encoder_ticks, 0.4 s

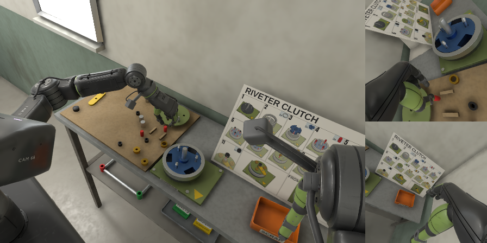R joints 6 124 38 99 -61 87 -152, 358 -339 382, 0 0 -100, 100 0 0, 96, tips 15 -12 123, 21 106 124, 4 106 125, -13 107 122, -28 104 102. L joints 80 44 -69 91 89 -67 -21, 554 148 76, 12 5 -99, -45 89 -1, 9, tips 16 -29 124, 16 -62 125, 6 -43 74, -10 -41 66, -21 -39 59. Torso joints 325. Base. Camera 79 -305 736, 56 44 -70, 67 -74 7
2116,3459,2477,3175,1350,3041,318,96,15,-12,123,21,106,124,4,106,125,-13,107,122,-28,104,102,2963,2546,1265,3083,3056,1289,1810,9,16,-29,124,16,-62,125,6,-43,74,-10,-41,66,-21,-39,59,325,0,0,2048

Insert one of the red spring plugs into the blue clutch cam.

2116,3459,2477,3175,1350,3041,318,96,15,-12,123,21,106,124,4,106,125,-13,107,122,-28,104,102,2950,2553,1273,3052,3079,1288,1702,12,15,-28,124,15,-66,126,6,-43,74,-10,-41,66,-21,-39,59,325,0,0,2048
